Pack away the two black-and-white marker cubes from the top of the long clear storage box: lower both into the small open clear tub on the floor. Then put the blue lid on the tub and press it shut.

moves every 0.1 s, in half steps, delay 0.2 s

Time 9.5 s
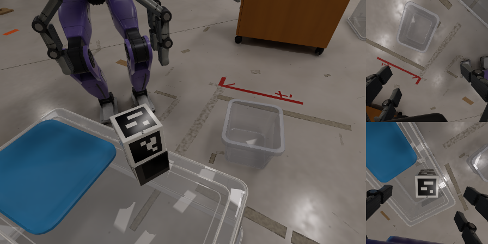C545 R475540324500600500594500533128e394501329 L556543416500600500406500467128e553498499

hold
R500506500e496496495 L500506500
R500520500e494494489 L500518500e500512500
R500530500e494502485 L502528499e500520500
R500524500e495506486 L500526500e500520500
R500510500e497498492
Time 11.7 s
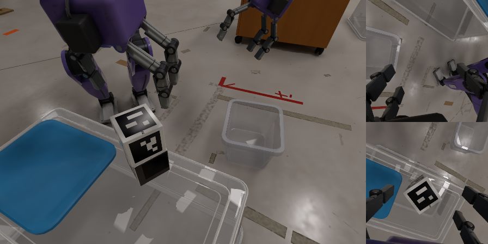C545 R480553324511598515596494472123e391506327 L540569394452587489415451482119e558507485

R510514500509534496500 L474536462491504524500
R510516500510534497500 L481524472493502518500
R509514498510536497500 L489512486496502508500
R510514500509536496496 L496504495
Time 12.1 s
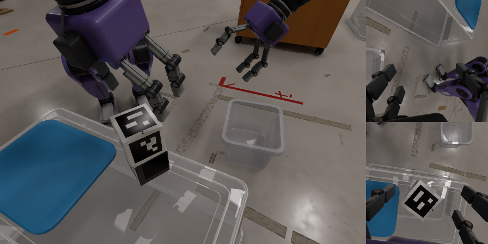C545 R482556324518597519585494447121e389510328 L534577385435575486426434489116e558519476

R508514501509534496500
R508516501511534494495
R510516500511534494500
R509514498509532496500
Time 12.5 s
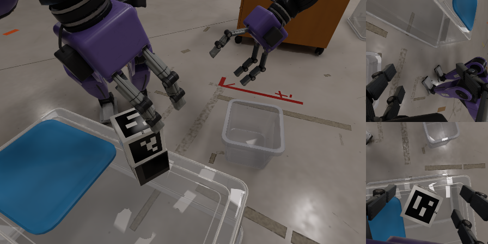C545 R484559324526595520567497426116e387514329 L533578384434573486427432490116e557521475

R504506499506520498500
hold
R500500500
hold
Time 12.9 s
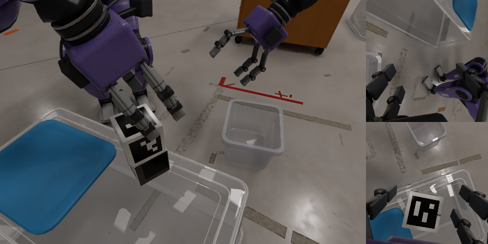C545 R486561323532593520552500415116e385518330 L533578384434573485427432490116e557521475

R499502498500500500497
R487510492
R475522484500500500490
R467532480
R470536480500500500492
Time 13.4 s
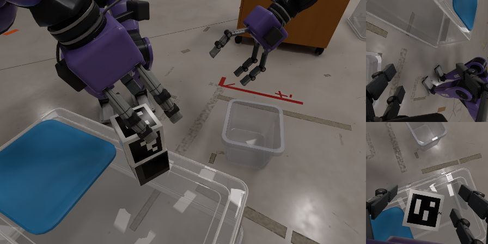C545 R484563322532593520552500415111e384518331 L533578384434573485427432490116e557521475

R475536484
R483530490
R492518496
hold
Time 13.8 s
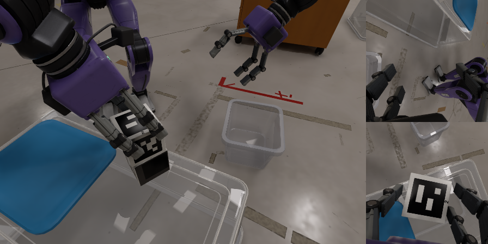C545 R478571319532593520552500415099e378521332 L533578384434573485427432490116e557521475

hold
R500500500500500500468
hold
hold
hold
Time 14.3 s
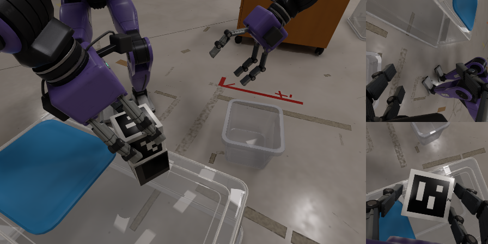C545 R477572318532593520552500415099e377522332 L533578384434573485427432490116e557521475

hold
hold
hold
hold
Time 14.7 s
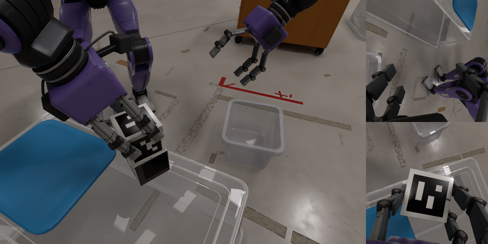C545 R477572318532593520552500415077e377522332 L533578384434573485427432490116e557521475

R502478503500502497500
R507460512503504490500
R522458536506506481500
R535470561509510476500
R546482575510512473500
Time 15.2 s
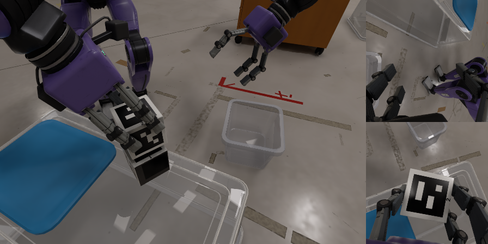C545 R478566320537591520550499414077e376521332 L533578384434573485427432490116e557521475

R548492581510512473500
R548504581510512470500
R547514580512512469500
R547526580512512469500
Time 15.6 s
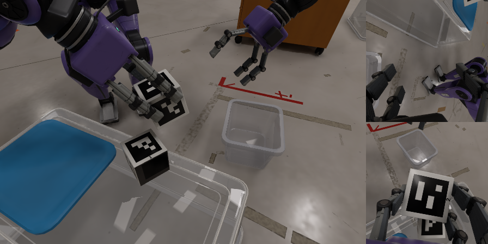C545 R488563337556580521542495409077e372528336 L533578384434573485427432490116e557521475

R547538580510512470500
R546548578508512471500
R543554575508510474500
R541558572508510477500
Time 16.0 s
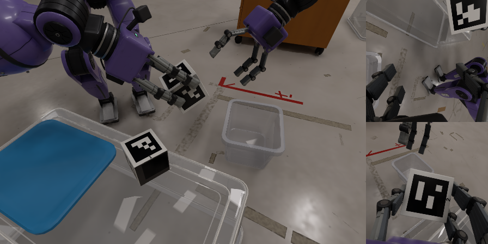C545 R499570354574563521532494405077e370543346 L533578384434573485427432490116e557521475

R539562568508510477500
R536564565508510477500
R534560559508510477500
R526548545506510481500
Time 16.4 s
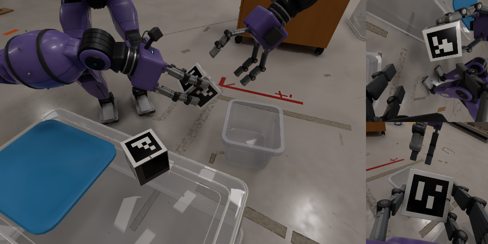C545 R508582369586548519524495403077e371559363 L533578384434573485427432490116e557521475

R516534531503506488500
R506518515
R502506506
R500504500500500500500
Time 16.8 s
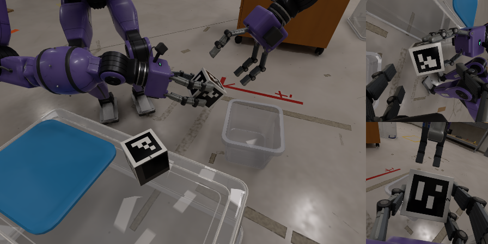C545 R513591378592536515518496402077e372568377 L533578384434573485427432490116e557521475

R500502500
hold
L497502500498500501497
L488514497
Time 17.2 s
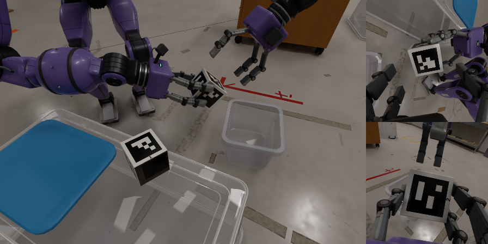C545 R514591378592535515518496402077e373568377 L533578384434573485427432490116e557521475

L474526495500500500492
L464536492
L463540490500500500484
L467534492
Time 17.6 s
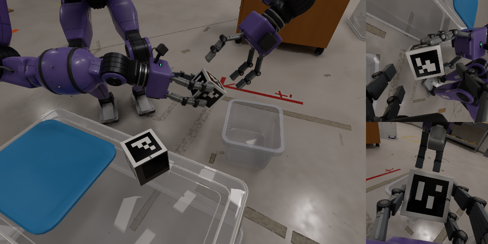C545 R514592378592536515518496402077e373568377 L529582383433573485427432490116e556523474

L475526494
L486514498
hold
L500500500
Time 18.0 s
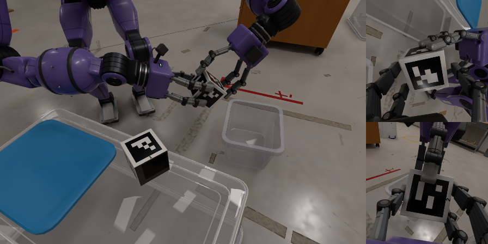C545 R514592378592536515518496402077e373568377 L523589382433573485428432490100e554529473

L500500500500498500466
hold
hold
hold
